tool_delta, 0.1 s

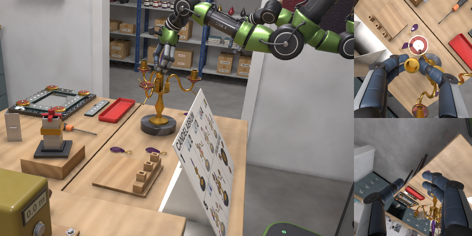R 288 288 1531, -36 91 19, 43 35 -83, 38, tips 0 -28 146, 12 27 146, -12 27 146. L -37 313 1168, -20 95 -25, -50 12 86, 20, tips 0 20 145, 12 -17 146, -12 -18 147. Base. Camera 602, 3 39 92, 100 -9 0

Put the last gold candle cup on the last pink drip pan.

R500500500500500500499t500501500i500500500m500500500 L522506502507499492485t500492498i500505498m500507498 B500500500
